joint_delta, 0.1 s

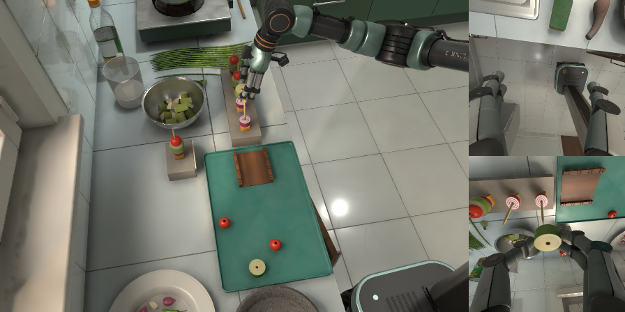R joints 27 57 75 59 -87 -98, 557 -596 227, 38 3 -93, 7 100 6, 36, tips 0 -27 145, 12 27 146, -12 26 147. L joints -21 136 122 -59 49 -61, 411 361 278, 0 0 -100, 0 -100 0, 126, tips 0 75 145, 12 -74 147, -12 -74 147. Torso joints 775. Base. Camera 734 153 1014, -10 -56 -82, -97 23 -3

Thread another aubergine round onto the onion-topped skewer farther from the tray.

R540516414488508466485t500508497i500494498m500492498 L500501500501500500500 B500500500
